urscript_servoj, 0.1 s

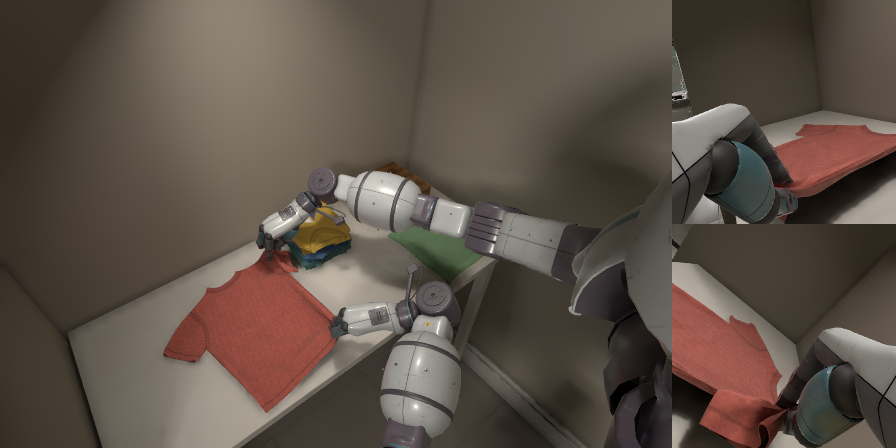R joints 52 40 -34 65 104 -57 -81, 806 -314 854, 27 27 -93, 35 87 35, 0, tips 11 52 151, 27 59 154, 9 56 79. L joints 34 -10 -73 85 -52 -115 116, 518 -228 847, 58 10 -81, -44 -80 -42, 0, tips 21 -45 154, 25 -63 155, 9 -56 79. Torso joints 539. Base. Camera 192 223 1701, 43 -60 -68, -82 -57 -2
servoj([0.8990, 0.7013, -0.6021, 1.1282, 1.8185, -1.0012, -1.4181]) # right
rq_move(255) # right
set_thumb([0.011, 0.052, 0.151]) # right
set_index([0.027, 0.059, 0.154]) # right
set_middle([0.009, 0.056, 0.079]) # right
servoj([0.5952, -0.1778, -1.2659, 1.4879, -0.9150, -2.0109, 2.0189]) # left
rq_move(255) # left
set_thumb([0.021, -0.045, 0.154]) # left
set_index([0.025, -0.063, 0.155]) # left
set_middle([0.009, -0.056, 0.079]) # left
set_torso([0.539])
set_base([0.000, 0.000, 0.0000])

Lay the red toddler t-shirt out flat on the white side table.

servoj([0.9523, 0.7092, -0.6866, 1.1681, 1.7045, -0.9903, -1.2904]) # right
rq_move(254) # right
set_thumb([0.024, 0.073, 0.143]) # right
set_index([0.030, 0.037, 0.143]) # right
servoj([0.6097, -0.1357, -1.2467, 1.5697, -0.7902, -2.0036, 2.0343]) # left
set_thumb([0.024, -0.073, 0.143]) # left
set_index([0.030, -0.037, 0.143]) # left
set_base([0.000, 0.000, 0.0002])
